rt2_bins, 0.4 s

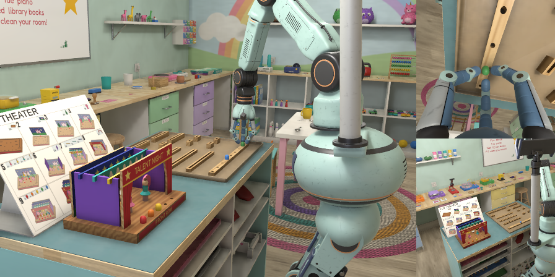R 348 -255 42, 0 0 -100, 97 -26 0, 22, tips 0 -19 146, 17 9 147, -16 10 147. Base. Camera -120 1361 476, 35 -90 -25, -93 -36 2

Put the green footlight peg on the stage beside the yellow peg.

0 128 128 122 127 129 128 215 128 128 128 128 128 128 128 128 128 128 128 128
